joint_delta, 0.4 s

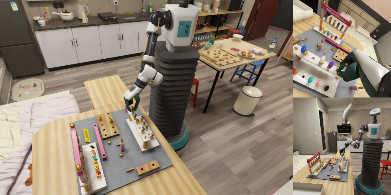R joints 20 14 94 -20 -95 70, 493 -409 151, 14 3 -99, 26 -97 1, 4, tips 18 33 124, 17 59 126, 7 45 63, -10 43 56, -22 42 51. Torso joints 452. Base. Camera 1205 -486 801, -77 17 -62, 18 98 5

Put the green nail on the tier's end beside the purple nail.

R471499517488546479496t501512496i502486495r500500500l500500500 B500500500
